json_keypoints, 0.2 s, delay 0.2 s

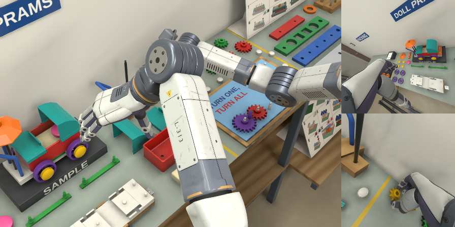R 614 -582 15, 0 -1 -100, 82 -57 0, 19, tips 15 23 124, 15 71 125, 6 43 74, -10 40 66, -21 39 60. L 624 -1 420, 0 0 -100, -100 0 0, 96, tips 15 12 123, 21 -106 124, 4 -106 125, -13 -107 122, -28 -104 102. Base. Camera 484 548 1074, 5 -68 -73, -100 -9 1
{"right": {"points": [613.9, -581.8, 134.7, 597.7, -571.2, 14.7, 630.0, -593.6, 14.8], "thumb": [15.1, 22.8, 124.4], "index": [15.5, 70.8, 125.0], "middle": [6.2, 43.4, 74.5], "ring": [-9.8, 40.1, 66.4], "little": [-21.5, 38.9, 59.9]}, "left": {"points": [623.8, -1.2, 540.3, 565.9, -1.3, 420.2, 681.9, -1.3, 420.3], "thumb": [15.1, 12.0, 123.1], "index": [21.1, -105.7, 124.2], "middle": [4.0, -106.2, 125.3], "ring": [-12.5, -106.9, 121.5], "little": [-28.1, -104.4, 102.2]}, "base": [0.0, 0.0, 0.000]}

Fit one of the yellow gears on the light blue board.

{"right": {"points": [613.5, -581.5, 140.9, 604.3, -576.0, 20.9, 622.4, -588.5, 21.0], "thumb": [15.9, 29.9, 123.2], "index": [16.0, 65.0, 124.7], "middle": [6.2, 43.4, 72.5], "ring": [-9.8, 40.1, 64.4], "little": [-21.0, 38.9, 58.4]}, "left": {"points": [624.9, -2.0, 539.7, 566.8, -2.1, 419.7, 682.8, -2.0, 419.6]}, "base": [0.1, 0.0, 0.000]}
